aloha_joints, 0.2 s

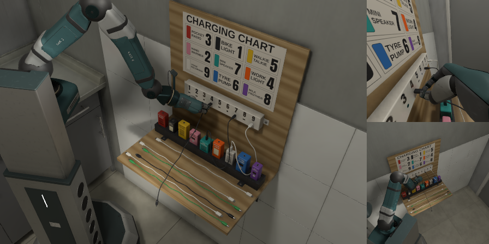R joints 82 41 120 -41 65, 184 -595 1065, 63 -49 -61, -62 -79 0, 0, tips 17 39 124, 18 53 125, 7 45 63. Torso joints 784. Base. Camera -920 -696 1989, 73 13 -67, 17 -99 0
[1.424, 0.709, 2.088, -0.717, 1.139, 0.00, 0.017, 0.039, 0.124, 0.018, 0.053, 0.125, 0.007, 0.045, 0.063, 0.784, 0.000, 0.000, 0.000]

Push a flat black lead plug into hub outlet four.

[1.419, 0.716, 2.075, -0.714, 1.140, 0.00, 0.017, 0.055, 0.118, 0.019, 0.039, 0.119, 0.007, 0.045, 0.063, 0.784, 0.000, 0.000, 0.000]
